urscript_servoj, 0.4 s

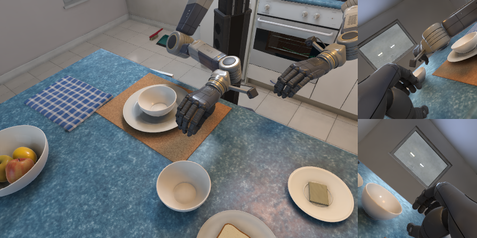R joints 66 37 -77 85 -42 -70 77, 554 -502 1021, 31 -62 -72, 44 -58 69, 28, tips 15 25 124, 21 68 125, 4 68 126, -12 68 122, -27 70 109. L joints 9 61 -77 60 126 -38 -75, 526 -178 1029, 5 -58 -82, -7 81 -58, 34, tips 15 -22 125, 21 -71 125, 4 -71 125, -13 -72 122, -28 -73 109. Torso joints 679. Camera 960 -647 1517, -67 18 -72, 34 94 -8
servoj([1.1573, 0.6506, -1.3429, 1.4894, -0.7383, -1.2249, 1.3370]) # right
rq_move(182) # right
set_thumb([0.015, 0.025, 0.124]) # right
set_index([0.021, 0.068, 0.125]) # right
set_middle([0.004, 0.068, 0.126]) # right
set_ring([-0.012, 0.068, 0.122]) # right
set_little([-0.027, 0.070, 0.109]) # right
servoj([0.1593, 1.0574, -1.3449, 1.0386, 2.1927, -0.6651, -1.3041]) # left
rq_move(165) # left
set_thumb([0.015, -0.022, 0.125]) # left
set_index([0.021, -0.071, 0.125]) # left
set_middle([0.004, -0.071, 0.125]) # left
set_ring([-0.013, -0.072, 0.122]) # left
set_little([-0.028, -0.073, 0.109]) # left
set_torso([0.679])

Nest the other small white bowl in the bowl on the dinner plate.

servoj([1.0673, 0.7947, -1.3108, 1.2797, -0.6129, -0.9270, 1.3808]) # right
set_middle([0.005, 0.068, 0.126]) # right
servoj([0.1605, 1.0572, -1.3455, 1.0409, 2.1923, -0.6648, -1.3038]) # left
set_thumb([0.015, -0.023, 0.125]) # left
set_index([0.021, -0.071, 0.126]) # left
set_ring([-0.013, -0.071, 0.122]) # left
